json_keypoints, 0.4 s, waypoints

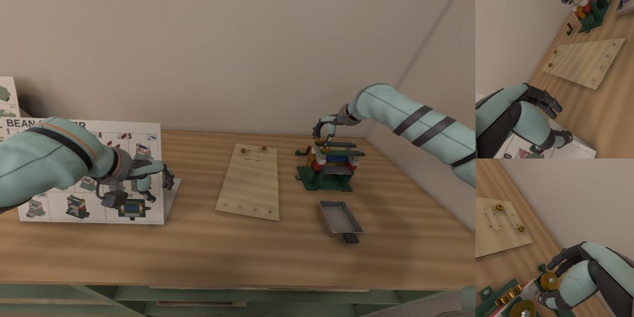R 575 -447 175, 0 0 -100, 100 -4 0, 34, tips 10 16 104, 21 62 105, 3 62 105. L 459 85 162, 0 0 -100, -76 65 0, 30, tips 12 -18 105, 20 -61 105, 5 -61 105. Base. Camera 174 -23 475, 75 -22 -63, -24 -97 4
{"right": {"points": [575.3, -447.1, 295.3, 548.7, -445.6, 175.3, 602.1, -448.0, 175.3], "thumb": [9.6, 16.1, 103.8], "index": [20.9, 62.2, 105.0], "middle": [2.7, 62.2, 104.9]}, "left": {"points": [459.4, 84.9, 281.8, 440.2, 101.0, 161.8, 478.5, 68.6, 161.8], "thumb": [12.2, -17.9, 104.8], "index": [20.4, -60.8, 105.1], "middle": [5.1, -60.6, 105.4]}, "base": [0.0, 0.0, 0.000]}

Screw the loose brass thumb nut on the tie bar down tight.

{"right": {"points": [576.4, -447.0, 295.7, 554.0, -463.3, 175.8, 597.9, -430.3, 175.7], "thumb": [12.9, 15.0, 104.2], "index": [20.7, 63.6, 105.0], "middle": [4.9, 64.1, 104.9]}, "left": {"points": [459.4, 84.5, 281.9, 440.3, 100.5, 161.9, 478.4, 68.3, 161.9], "thumb": [12.3, -18.6, 104.8], "middle": [5.0, -60.1, 105.4]}}
